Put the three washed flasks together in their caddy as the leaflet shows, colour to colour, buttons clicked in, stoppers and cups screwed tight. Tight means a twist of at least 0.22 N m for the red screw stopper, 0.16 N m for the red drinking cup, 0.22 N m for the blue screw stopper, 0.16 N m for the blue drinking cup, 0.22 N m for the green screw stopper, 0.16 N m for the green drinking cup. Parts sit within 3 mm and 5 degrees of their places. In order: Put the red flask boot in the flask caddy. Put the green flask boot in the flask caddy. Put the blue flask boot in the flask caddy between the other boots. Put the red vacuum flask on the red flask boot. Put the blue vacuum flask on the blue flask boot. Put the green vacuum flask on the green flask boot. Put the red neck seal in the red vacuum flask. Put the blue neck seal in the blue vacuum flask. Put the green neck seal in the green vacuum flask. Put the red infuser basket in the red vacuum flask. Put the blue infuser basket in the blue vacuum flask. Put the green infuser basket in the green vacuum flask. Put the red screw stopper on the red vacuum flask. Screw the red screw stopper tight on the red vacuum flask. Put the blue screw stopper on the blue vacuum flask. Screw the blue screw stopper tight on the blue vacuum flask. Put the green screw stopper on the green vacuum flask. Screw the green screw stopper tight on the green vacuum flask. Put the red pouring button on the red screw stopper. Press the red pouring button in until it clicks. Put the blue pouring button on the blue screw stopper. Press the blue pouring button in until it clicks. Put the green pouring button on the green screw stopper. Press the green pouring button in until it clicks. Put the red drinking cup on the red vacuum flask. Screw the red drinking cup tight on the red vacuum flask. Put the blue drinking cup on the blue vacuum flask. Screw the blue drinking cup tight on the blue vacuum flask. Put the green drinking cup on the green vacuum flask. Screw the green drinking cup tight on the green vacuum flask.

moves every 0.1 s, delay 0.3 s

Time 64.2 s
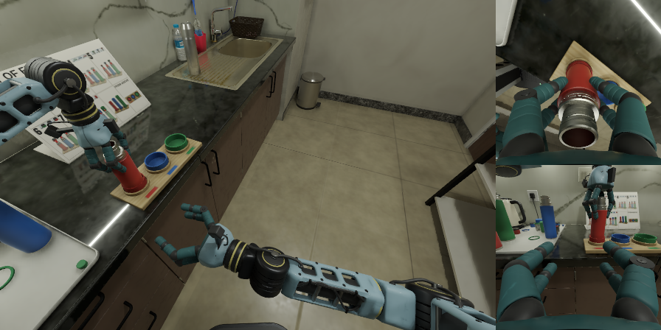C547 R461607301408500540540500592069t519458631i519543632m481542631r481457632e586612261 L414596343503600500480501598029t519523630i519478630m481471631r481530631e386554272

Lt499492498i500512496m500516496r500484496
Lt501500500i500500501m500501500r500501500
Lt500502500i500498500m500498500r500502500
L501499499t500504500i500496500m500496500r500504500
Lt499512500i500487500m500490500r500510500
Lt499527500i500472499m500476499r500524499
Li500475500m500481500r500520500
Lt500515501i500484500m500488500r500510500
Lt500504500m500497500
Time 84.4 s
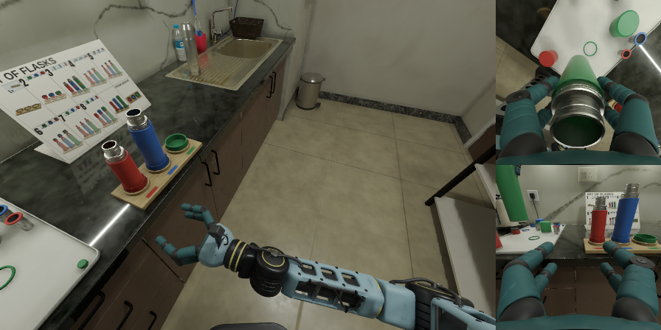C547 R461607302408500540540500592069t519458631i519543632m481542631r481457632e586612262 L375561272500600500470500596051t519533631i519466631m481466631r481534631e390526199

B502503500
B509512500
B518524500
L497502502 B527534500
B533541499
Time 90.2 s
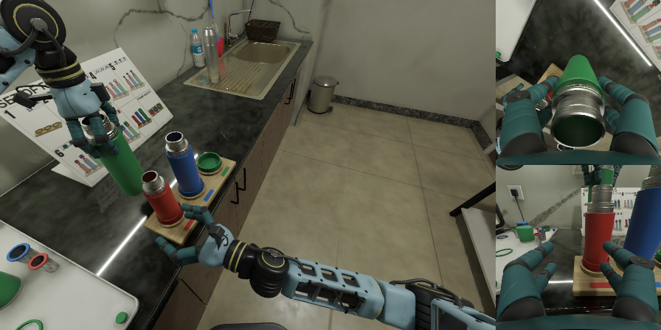C547 R461607301409500540540500591069t519458631i519543632m481542631r481457632e586612261 L425571342501600497470503595051t519533631i519466631m481466631r481534631e393546280

L562497535t499482496i501531491m501530491r501470491
L566501526i501531491m501530491r502470491
L563505516i501531491m502530491r502470491
L556507508i502531491m502530491r502470491
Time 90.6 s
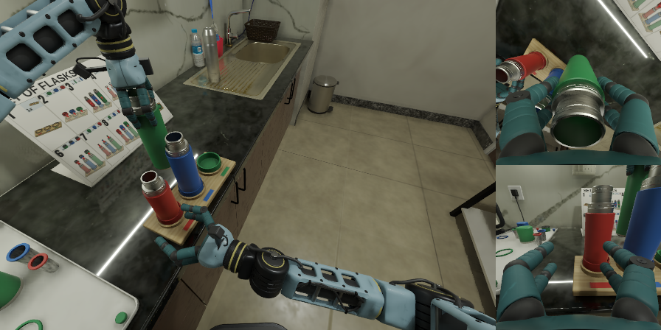C547 R461608301409500540540500591069t519458631i519543632m481542631r481457632e586612261 L444569360500600498470502595051t519533631i519466631m481466631r481534631e414536293

L543506502i501531491m502530491r502470491
L531505499i501531491m502530491r502470491
L518502498i501531491m501531491r501470491
Li501531490m501531490r501470491
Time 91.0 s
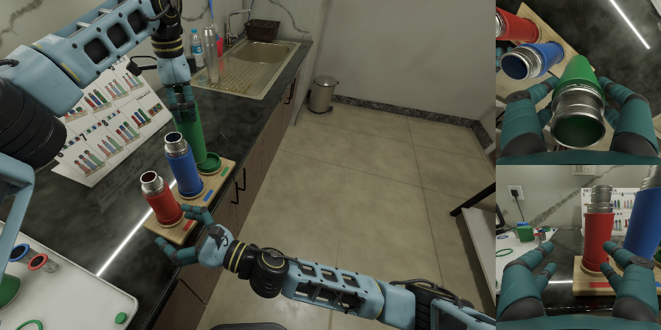C547 R461608301409500540540500591069t519458631i519543632m481542631r481457632e585612261 L464572364500600499470501595051t519533631i519466631m481466631r481534631e430536298

Li501531490m501530490r501470491
Li501531491m501530491r501470491
Li501531491m501530491r501470491
Li501531491m501530491r501470491
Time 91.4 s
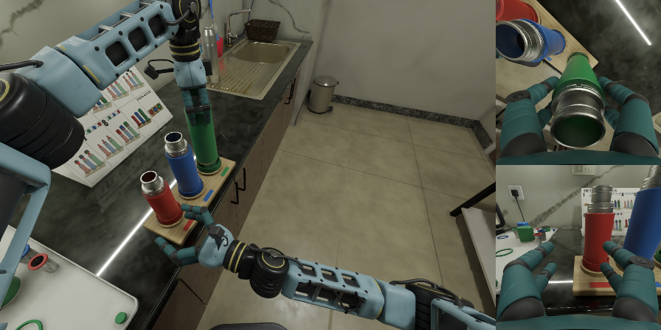C547 R461608301408500540540500592069t519458631i519543632m481542631r481457632e585612261 L468573364500600500470500595051t519533631i519466631m481466631r481534631e433536299

Li501531491m501530491r501470491
L500499498i501531491m501530491r501470491
Li501531491m501530491r501470491
Li501531491m501530491r501470491
Li501531491m501530491r501470491
Li501531491m501530491r501470491
Li501531491m501530491r501470491
Li501531491m501530491r501470491
L500500498i501531491m501530491r501470491
L500503497i501531491m501530491r501470491
L500507496i501531491m501530491r501470491
L500511497i501531490m501530491r501470491
L500514498i501531490m501530491r501470491
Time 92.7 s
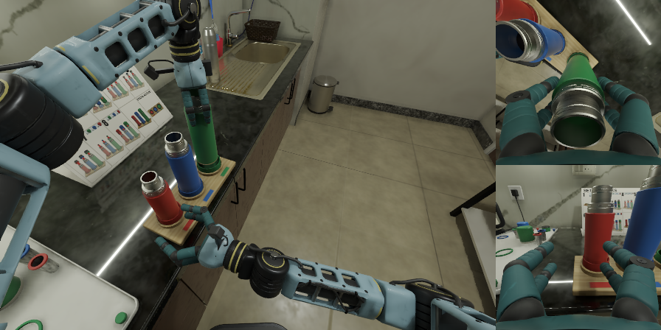C547 R461608301408500540540500592069t519458631i519543632m481542631r481457632e585612261 L468573364500600500470500595051t519533631i519466631m481466631r481534631e432537299

L500515498i501531491m501530491r501470491
L500514498i501531491m501530491r501470491
L500511498i501531490m501530491r501470491
L500506499i501531490m501530491r501470491
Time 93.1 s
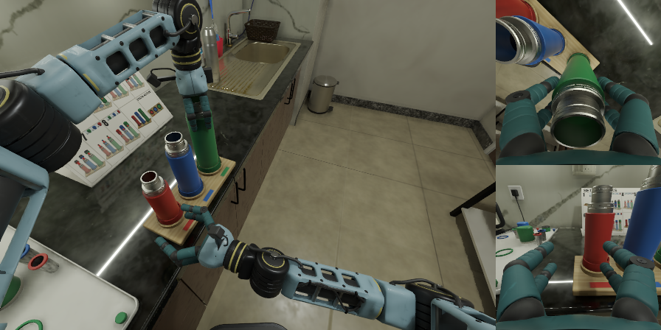C547 R461608301408500540540500592069t519458631i519543632m481542631r481457632e585612261 L468579364500600500470500595051t519533631i519466631m481466631r481534631e430539299

Li501531490m501530491r501470491
Li501531491m501530491r501470491
L500500498i501531491m501530491r501470491
Li501531491m501530491r501470491
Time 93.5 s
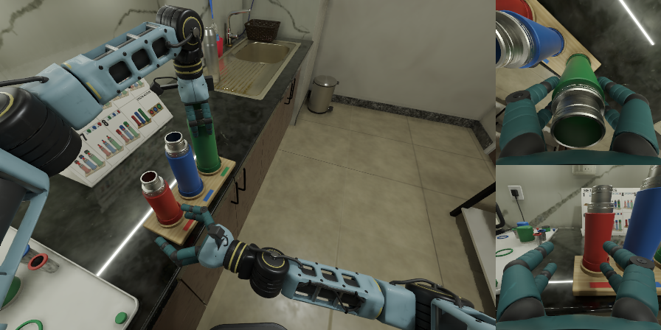C547 R461608301408500540540500592069t519458631i519543632m481542631r481457632e586612261 L468582364500600500470500595051t519533631i519466631m481466631r481534631e429541299

Li501531491m501530491r501470491
Lt500488498i501521495m501520495r501480495
Lt500497500i500505500m500505500r500495500
Lt500501500i500498500m500498500r500501500
Lt500503500i500496500m500496500r500503500
Lt500506500i500494500m500494500r500506500
Lt500510500i500490500m500490500r500510500
Li500493500m500492500r500508500
Lt500505500i500496500m500495500r500504500
Lt500501500m500499500
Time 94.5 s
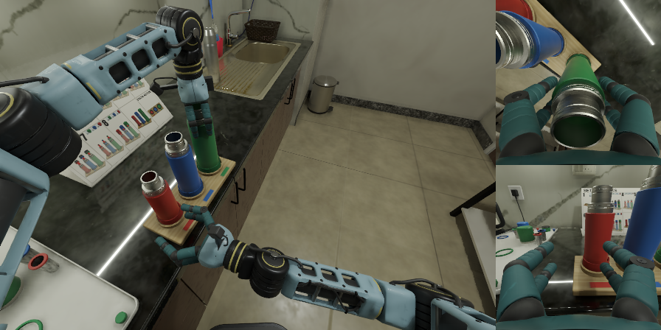C547 R461608301408500540540500592069t519458631i519543632m481542631r481457632e585612261 L468582364500600500470500595061t519538631i519461631m481462631r481539631e429541299

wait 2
L500498499
L500495499
L500487498
L500476498
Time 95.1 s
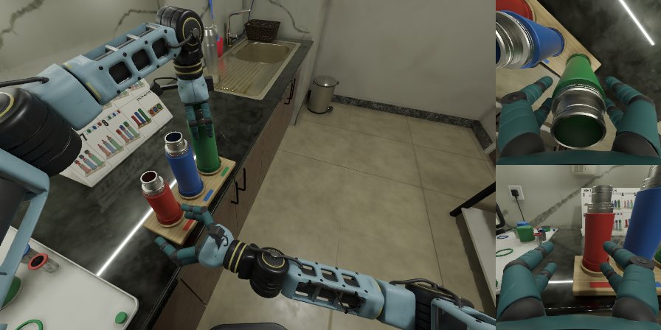C547 R461608301408500540540500592069t519458631i519543632m481542631r481457632e585612261 L468582364500600500470500595072t519545631i519456631m481456631r481544631e429541299

L501465498
L501459498
L500458498
L496463496
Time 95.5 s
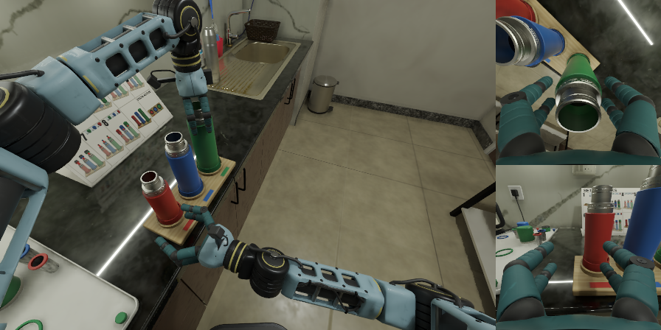C547 R461608301408500540540500592069t519458631i519543632m481542631r481457632e586612261 L468574364500600500470500595072t519545631i519456631m481456631r481544631e431537299

L487474491
L473484484
L456493474501499500500e442494484
L444501465e429493474
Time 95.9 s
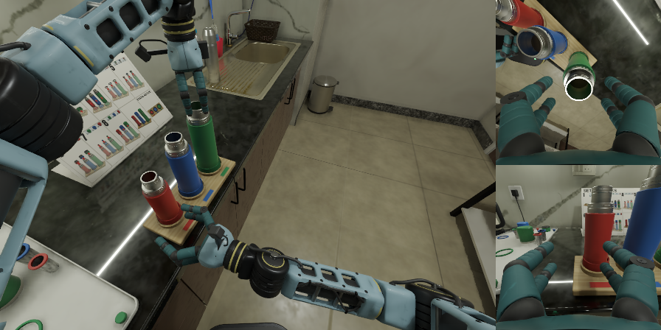C547 R461608301408499540540500592069t519458631i519543632m481542631r481457632e585612261 L466561363500600500470500595072t519545631i519456631m481456631r481544631e434531298

L436508458e426499467
L435513455e430509462
L435517454498499500500e436515457
L436519454
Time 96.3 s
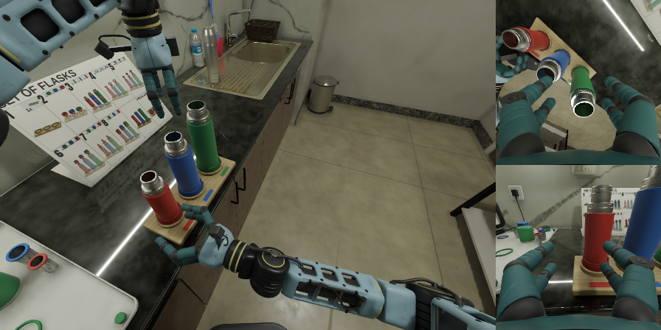C547 R461607301408500540540500592069t519458631i519543632m481542631r481457632e586612261 L449560352500600502469498595072t519545631i519456631m481456631r481544631e411529289

L437520454498499500500
L437520454
L436520454499499500500
L436519454
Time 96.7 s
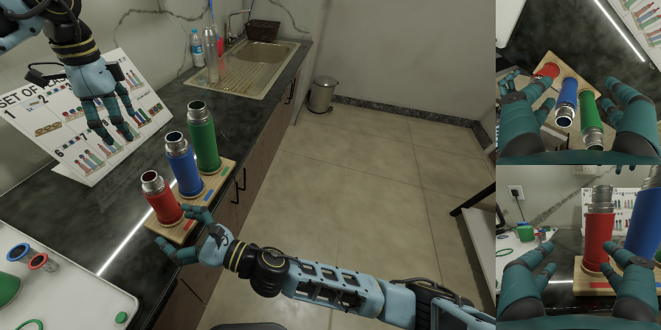C547 R461607301408500540540500592069t519458631i519543632m481542631r481457632e586612262 L423568335500600502468499595072t519545631i519456631m481456631r481544631e389535273

L437519454499499501500
L438519454498499501500
L438520454
L438521453499498501500
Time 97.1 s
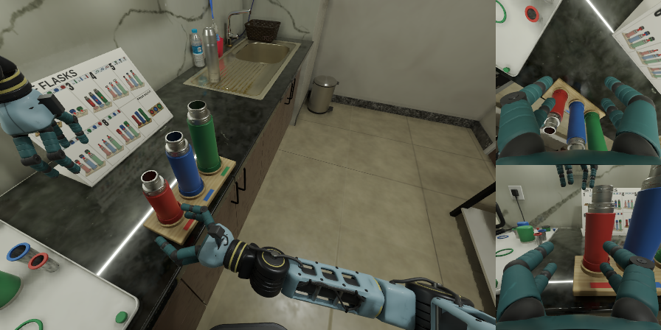C547 R461607301408500540540500592069t519458631i519543632m481542631r481457632e586612262 L400575319501600502467499594072t519545631i519456631m481456631r481544631e377544252

L438522453
L439523452
L439523452499499501500e505517456
L439523453e507511459
